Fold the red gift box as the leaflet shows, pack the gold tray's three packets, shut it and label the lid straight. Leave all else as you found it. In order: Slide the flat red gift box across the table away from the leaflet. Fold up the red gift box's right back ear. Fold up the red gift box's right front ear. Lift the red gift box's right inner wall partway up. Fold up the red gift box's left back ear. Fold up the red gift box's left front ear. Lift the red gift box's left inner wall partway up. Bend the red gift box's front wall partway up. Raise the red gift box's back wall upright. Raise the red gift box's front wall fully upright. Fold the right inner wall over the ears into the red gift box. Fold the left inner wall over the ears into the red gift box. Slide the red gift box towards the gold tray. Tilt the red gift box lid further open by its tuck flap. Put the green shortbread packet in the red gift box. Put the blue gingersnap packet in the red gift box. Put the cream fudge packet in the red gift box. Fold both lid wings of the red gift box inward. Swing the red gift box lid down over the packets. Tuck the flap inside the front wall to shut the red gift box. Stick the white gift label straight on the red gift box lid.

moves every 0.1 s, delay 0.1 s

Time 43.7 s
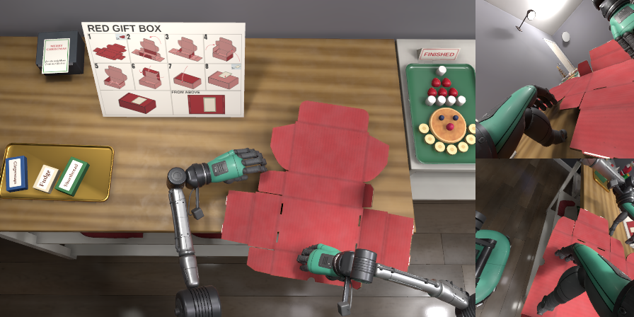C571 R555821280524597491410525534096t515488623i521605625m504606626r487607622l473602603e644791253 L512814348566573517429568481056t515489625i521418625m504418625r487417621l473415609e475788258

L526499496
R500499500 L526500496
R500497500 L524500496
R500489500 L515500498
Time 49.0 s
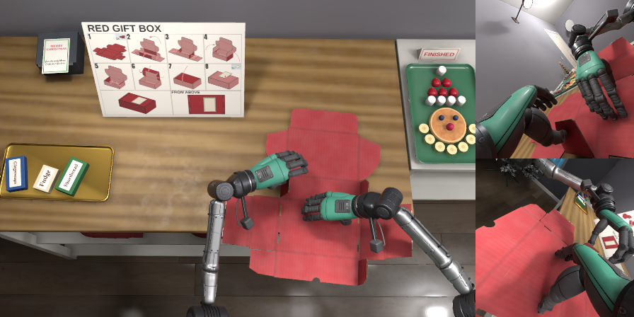C571 R560822316497600502401496512096t515489622i521605625m504607625r488607622l472603603e642790255 L539805343559577523428564472057t514489625i521418625m504418625r487417621l473415609e480802248

Rt498504501m500494503 L519517500
Rt499503501m500493502 L511519501
Rt500503501 L507518501
Rt498503501 L504513501t501500499
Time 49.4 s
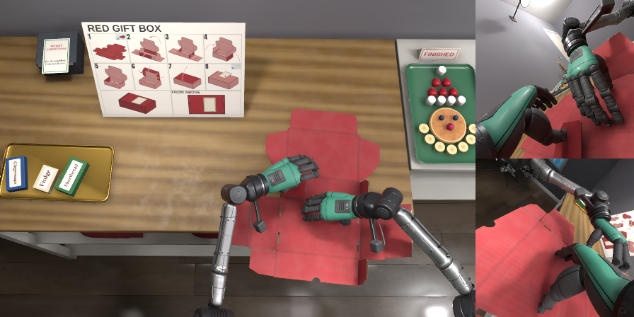C571 R560822316497600502401496512096t515489622i521605625m504607625r488607622l472603603e642790255 L546812342560577523428564472055t515488625i521418625m504418625r487417621l473415609e484804247

Rt499503501m500493503
Rt500503501 L493489502
Rt497504501 L483466504
Rt498504501m501492503 L469453504t500502500
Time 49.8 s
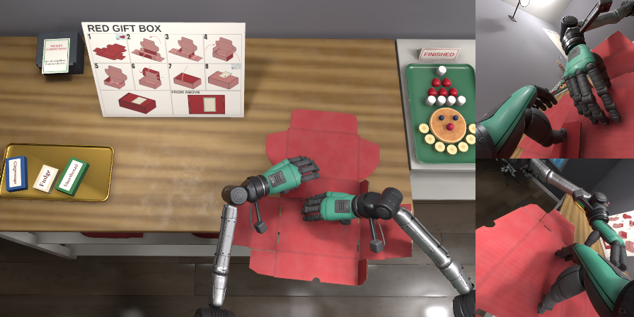C571 R560822316497600502401496511096t515489622i521605625m504607625r488607622l472603603e642790255 L545810342560577523428564472054t516487624i521418625m504418625r487417621l473415609e484804247

Rt500503501 L457459501500501500500
Rt499503501 L456478485500504500500t499501500
L464497464499507500500
L472510447499509500500
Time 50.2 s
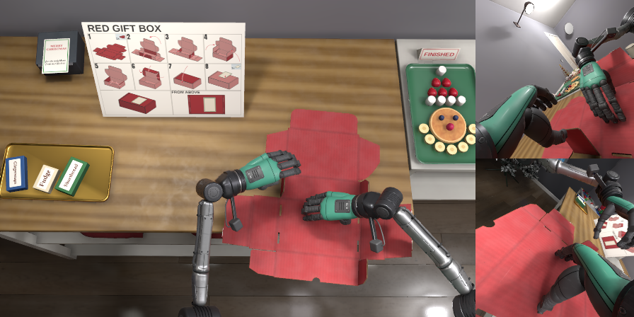C571 R560822316497600502401496512096t515489622i521605625m504607625r488607622l472603603e642789255 L529796338560577522427564475056t515489624i521418625m504418625r487417621l473415609e475800248

Rt497504500m500492502 L474513441499511500500
L474514441499511500500
L474514442499511500500
Rt499504501 L474515442499511499500
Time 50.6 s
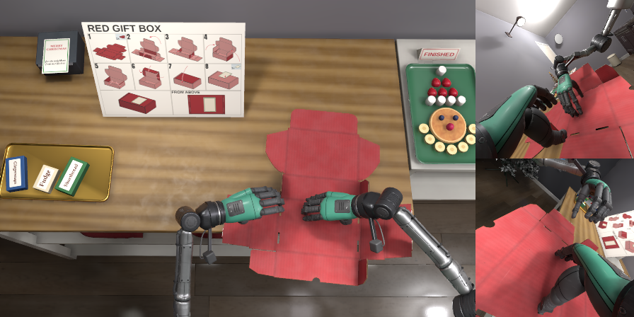C571 R560822316497600502401496512096t515488622i521605625m504607625r488607622l472603603e642790255 L518801314562577514425564484056t515488624i521418625m504418625r487417621l473415609e465807232

Rt498504501 L475515443499512499500
Rt500504501 L479520452499510500500
Rt498504501m500491503 L486527467499506500500
L494534481498503500500
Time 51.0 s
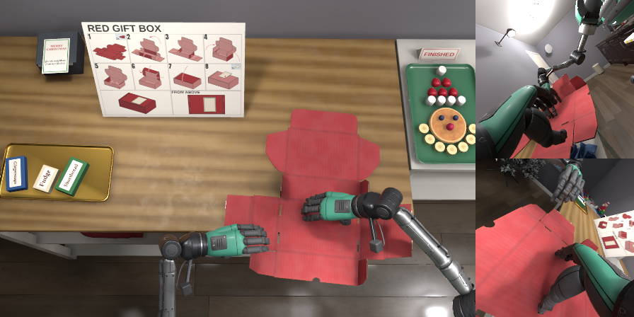C571 R560822316497600502401496512096t515489622i521605625m504607625r488607622l472603603e642790255 L508807293564577506423564495056t515489624i521418625m504418625r487417621l473415609e459810215

Rt500503501 L500537491
Rt502503501 L508531496499501500500
Rt498504501 L516519500
Rt499504501 L522509500
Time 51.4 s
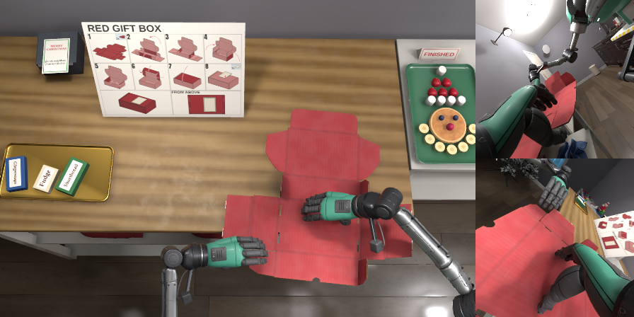C571 R560822316496600502401496511096t515489622i521605625m504607625r488607622l472603603e642790255 L509820288564577504424564495056t515489624i521418625m504418625r487417621l473415609e460812208

Rt499503501 L524503500
Rt497504501 L518501500
Rt498504501 L509500501
Rt500503501 L503495502
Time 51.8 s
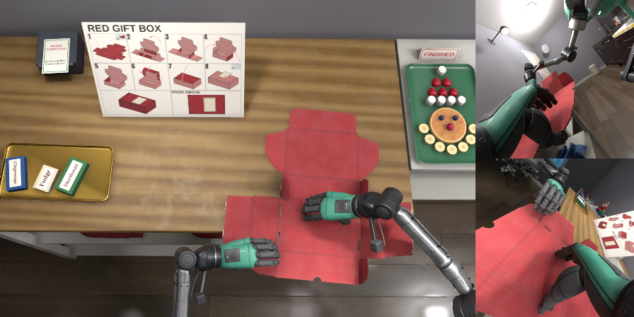C571 R560822317496600502401496511096t513489622i521605625m504607625r488607622l472603603e642790255 L517821288564577503423564495058t515491624i521418625m504418625r487417621l473415609e463814207

L501485502t500496501
Rt499504501 L502476502
Rt501504501m501491502 L504473501t500495501
Rt499504501 L510474501t499495500
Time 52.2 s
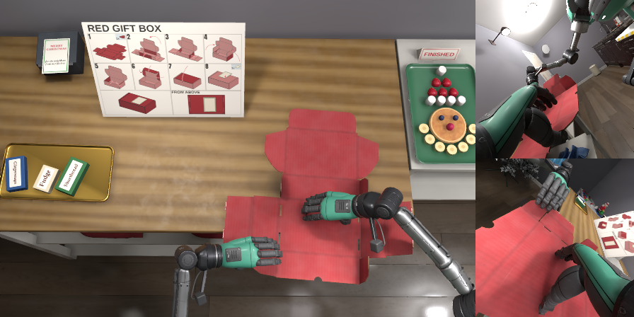C571 R560822317496600502401496511096t512489622i521605625m504607625r488607622l472603603e642790255 L518814288564577504423564495057t516490625i521418625m504418625r487417621l473415609e462813208

Rt501504501 L517476500
Rt500504501 L524481499
Rt501504501 L529487498
Rt500504501 L532496498
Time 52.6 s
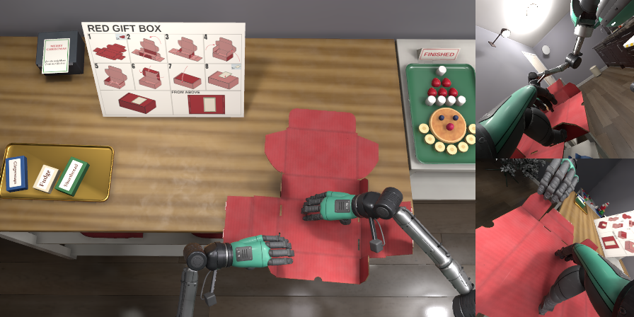C571 R560822317496600502401496511096t513488621i521605625m504606625r488607622l472603603e642790255 L526806287564577503423564495055t514488625i521418625m504418625r487417621l473415609e463813211

Rt501504502m501491503 L532505498
Rt499504501 L527512499
Rt500504501 L520516499t501498500
Rt499504501 L513518500
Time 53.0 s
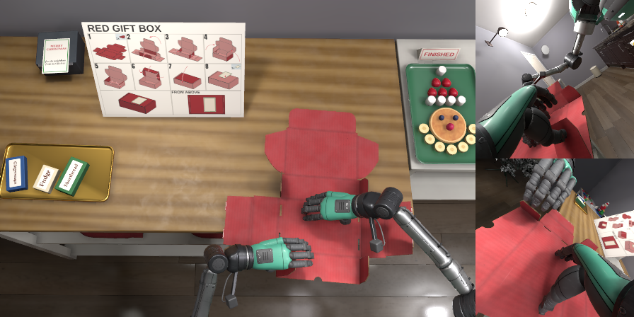C571 R560822317496600502401496511096t513489622i521605625m504607625r488607622l472603603e642790255 L538808285564577503423564495055t514488625i521418625m504418625r487417621l473415609e467815212

Rt501504501 L508518501
L504513501t501500499
Rt500504501m502491503
L494488502t501501500
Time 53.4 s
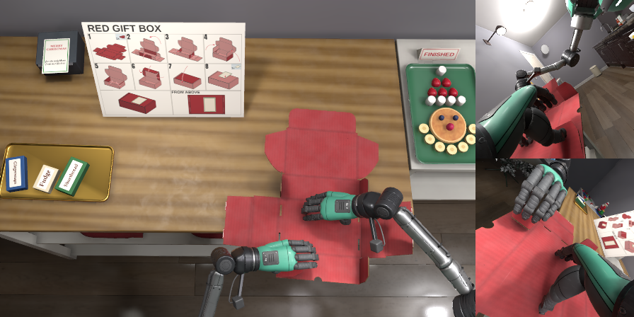C571 R560822317496600502401496512096t513489621i521605625m504607625r488607622l472603603e642790255 L541814285564577503423564495054t515486624i521418625m504418625r487417621l473415609e469816210

Rt502503501 L485466503t501502500
Rt499504501m501490503 L471454505
Rt500503501 L459457506t500501500
Rt501503501 L463472506
